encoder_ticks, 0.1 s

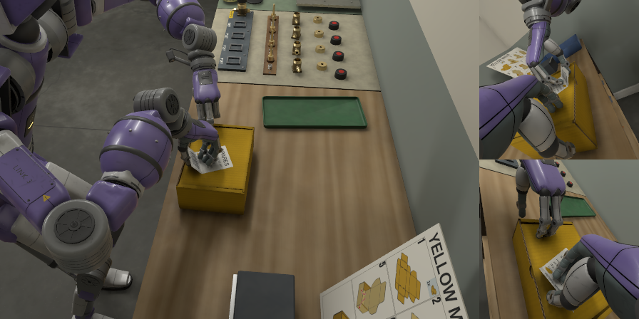R joints 102 41 -75 126 59 -76 41, 438 -33 93, -7 -7 -99, 75 66 -10, 21, tips 16 26 124, 21 61 124, 4 63 124, -12 63 122. L joints 112 66 -97 119 110 -32 -40, 439 104 82, 8 -25 -97, -25 93 -26, 61, tips 15 -10 124, 23 -85 125, 5 -86 126, -10 -40 66. Torso joints 367. Base. Camera 590 -738 813, -5 70 -71, 100 8 1
3206,2519,1191,3482,2720,1184,2519,21,16,26,124,21,61,124,4,63,124,-12,63,122,3328,2799,942,3405,3302,1682,1594,61,15,-10,124,23,-85,125,5,-86,126,-10,-40,66,367,0,0,2048

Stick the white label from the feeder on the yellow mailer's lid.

3206,2507,1192,3428,2729,1201,2480,4,16,43,120,21,57,123,4,61,124,-12,60,122,3329,2792,936,3398,3295,1673,1604,57,15,-9,124,24,-85,125,5,-79,126,-10,-41,66,367,0,0,2048
